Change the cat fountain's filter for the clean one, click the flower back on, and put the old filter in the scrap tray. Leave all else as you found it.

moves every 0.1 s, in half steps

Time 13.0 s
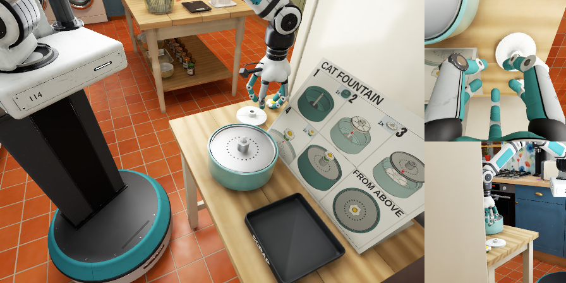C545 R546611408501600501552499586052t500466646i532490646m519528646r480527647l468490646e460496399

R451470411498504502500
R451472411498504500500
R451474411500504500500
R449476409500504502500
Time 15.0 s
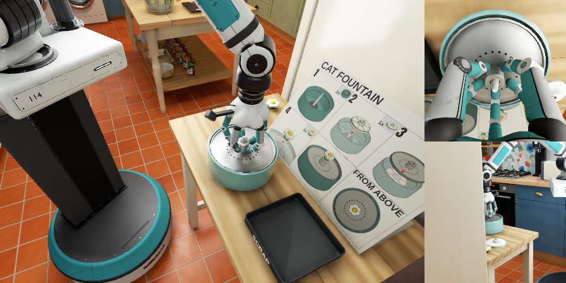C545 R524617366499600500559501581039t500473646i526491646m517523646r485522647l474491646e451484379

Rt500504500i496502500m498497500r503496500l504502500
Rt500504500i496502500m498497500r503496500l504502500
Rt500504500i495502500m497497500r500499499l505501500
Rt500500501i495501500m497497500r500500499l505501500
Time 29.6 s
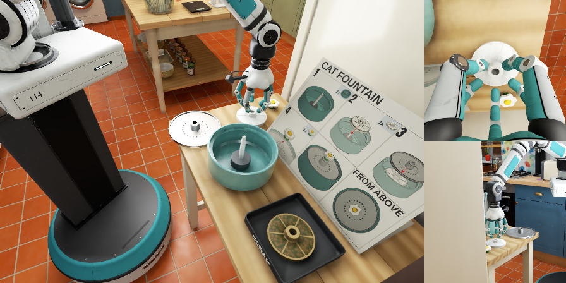C545 R539627422499600500559500581050t500467647i531490646m519526647r481527647l469490646e461499406

hold
hold
hold
R500516500t500502500i499501500m498498500r501498500l501501500
R502534502t500505500i496502500m496495500r503496500l504502500
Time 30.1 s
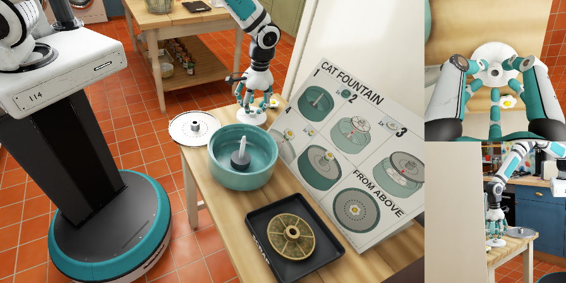C545 R540628423500600500559500581049t500468647i531490646m519526647r481526647l469490646e462501406

R500536502t500505500r503496500
R498522500t500505500i496502500m496495500r503496500l505501500
R498510498t500505500i495501500m496495500r503496500l505501500
Rt500505500i495501500m496495500r503496500l505501500
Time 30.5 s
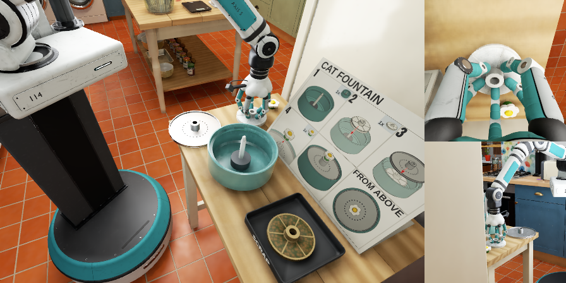C545 R540634423500600500559500581036t500474647i526492647m515520647r484522647l474492647e464505407

R498498500t500505500i495501500m496495500r503496500l505502500
Rt500505500i495502500m496495499r503496500l505502500
Rt500503500i495502500m498497499r503496500l505502500
Rt500500499i495502500m499499499r503495500l500500499
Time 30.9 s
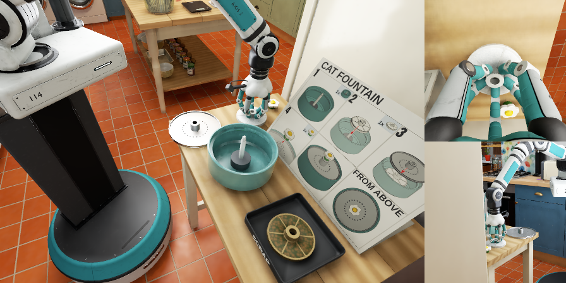C545 R540634423500600500559500581027t500478647i521493647m512517648r487518647l478493648e464505407

R496496500t500511494i486505492m490486491r509487492l515505492
R498492500t500522487i473509480m481474479r517476480l529509480
R498484500t500529481i464512469m476467468r523469469l538512470
R498472498i465511471m477468469
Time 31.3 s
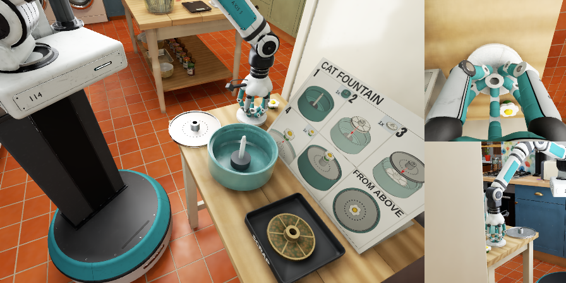C545 R540633423500600500559500581023t500480646i519495646m511515646r488515646l480494646e463504407

R496462498i465510472m478469470r523471471l537511471
R495448490
R493434480
R485424457
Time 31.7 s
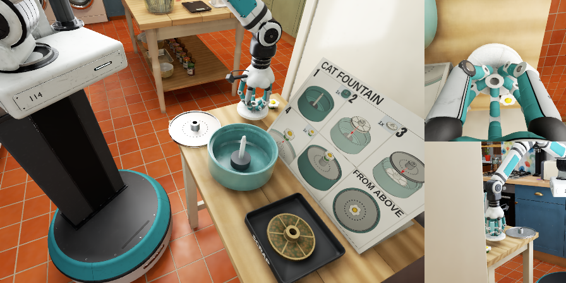C545 R540623421500600500559500581022t500480646i519495646m511515646r488515646l480494646e460497405

R477424433
R474432416i465509473r523472471l536510472
R473444406
R471454400
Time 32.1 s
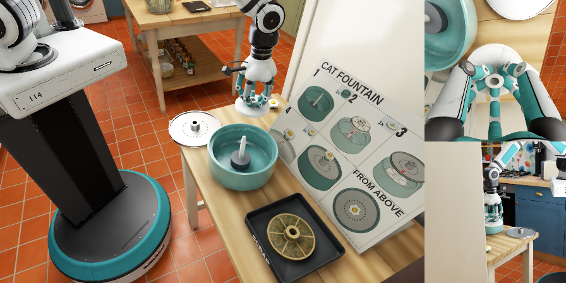C545 R535609404500600501559499581022t500480646i519494646m511514646r488515646l480494646e452485396

R469460400m477470471
R469466400
R471470402
R471476404
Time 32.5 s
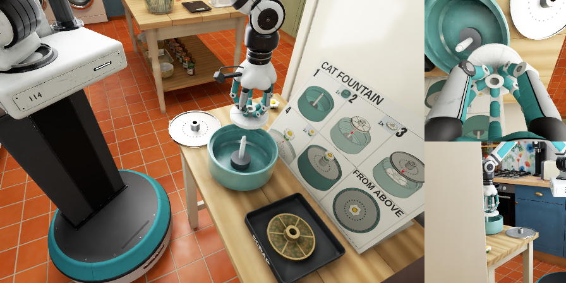C545 R529602383500600501559499581022t500480646i519494646m511515646r488515646l480494646e446479387

R471484410i465508473m476470471l537509472
R477498427
R484510451
R490510477
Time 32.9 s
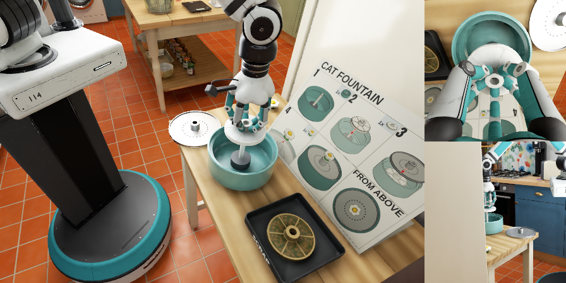C545 R525601367500600501559499581022t500480646i519494646m511515646r488515646l480494646e444477380

R495502492
hold
Rr524473472l537509472
R498498500
R498508500i465507472m476471471r524473471
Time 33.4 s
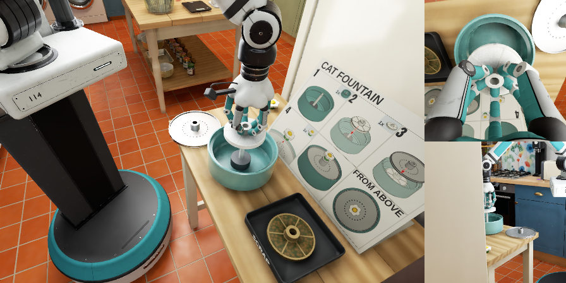C545 R524602366500600500559500581022t500480646i519494646m511515646r488515646l480494646e444477380

R498516500
R498520500
R498520500
R496520498
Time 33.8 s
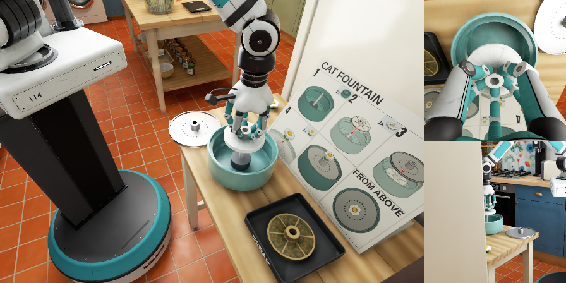C545 R525606366500600500559500581022t500480646i519494646m511515646r488515646l480494646e446479380

R498522498
R498534500
R498548500
R498560500i464506472l537508472
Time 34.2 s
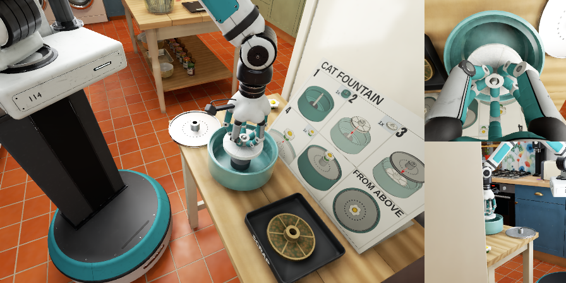C545 R525614366500600500559500581022t500480646i519494646m511515646r488515646l480494646e450483379

R496562498
R496550500
R498532500
R498516500
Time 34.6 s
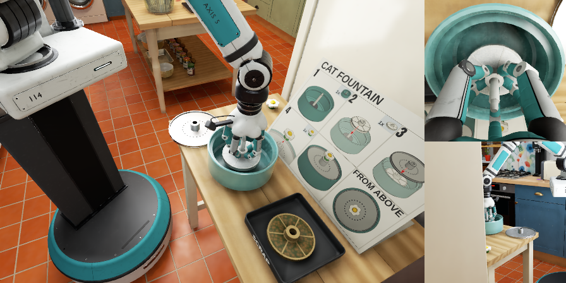C545 R525625366500600500559500581022t500479646i519494646m511514646r488515646l480494646e455489378

hold
hold
R496498500t500522487i472506481m481477480r519478480l530506481
R496496500t500508497i489502495m493492495r508492495l511502495
Rt500499500i500500501m500500501r500500501l501500500
